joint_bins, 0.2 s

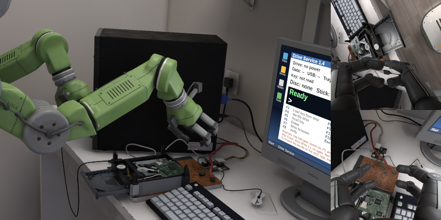R joints -4 -6 46 74 31 -91 104, 645 -143 872, 61 10 -79, 27 -96 9, 52, tips 18 -39 142, 18 29 131, -18 29 131, -18 -29 131. L joints -31 -42 58 105 150 113 142, 381 -16 874, 34 -35 -88, -75 46 -47, 0, tips 0 0 146, 18 -11 108, -18 -11 108, -18 11 108. Torso joints 663. Camera -30 -1055 1304, 50 81 -30, 86 -50 7

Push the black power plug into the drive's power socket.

130 145 125 109 139 116 117 73 128 135 122 128 126 128 128 126 128 128 130 128 109 139 111 124 134 95 143 0 128 128 128 128 128 128 128 128 128 128 128 128 129
